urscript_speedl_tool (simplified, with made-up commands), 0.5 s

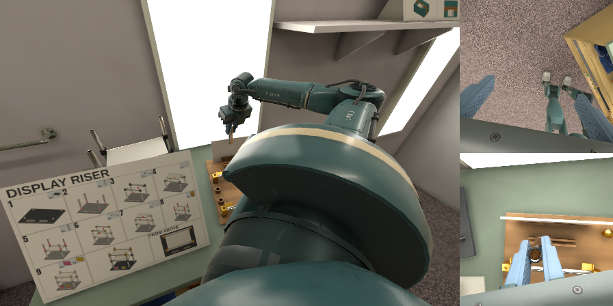R 3 376 622, -17 94 29, 86 0 50, 15. L -495 271 -222, 0 100 0, 44 0 90, 110. Base. Head -64 38. Camera 571, 0 62 78, 100 0 0

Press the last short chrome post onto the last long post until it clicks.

right: speedl(in_tool([0.061, -0.257, -0.059, 0.13, 0.01, -0.34]), a=5)
right: rq_move(255)
left: speedl(in_tool([0.000, 0.000, 0.000, 0.00, 0.00, 0.00]), a=5)
left: rq_move(0)
set_base([0.000, 0.000, 0.000])
set_head([0.00, 0.00])
